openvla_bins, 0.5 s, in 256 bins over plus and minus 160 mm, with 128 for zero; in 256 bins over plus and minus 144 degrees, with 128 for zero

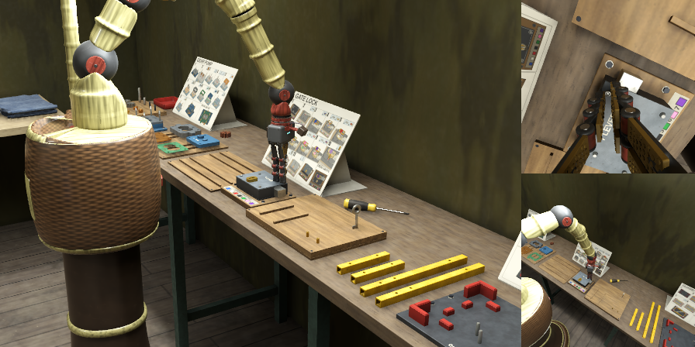R 67 9 2184, 1 94 33, -54 28 -79, 7. Base. Camera 801, -1 -94 -33

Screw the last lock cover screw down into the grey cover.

134 127 130 128 181 146 0 128 128 128
